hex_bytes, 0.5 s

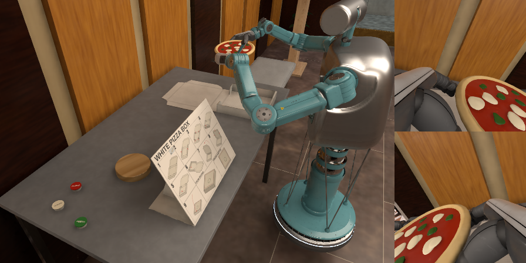R 194 567 1496, -35 44 -83, -91 4 41, 96, tips 15 -17 120, 22 107 124, 4 106 126. L 138 567 1365, 35 43 83, 93 -4 -37, 93, tips 16 7 123, 21 -96 126, 4 -106 125. Base. Camera 885, -1 59 81, 100 2 0

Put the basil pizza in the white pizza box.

8008008008008008000008008008008027F380480080080080080080080080080008380080080080080080080080080075A6457EB
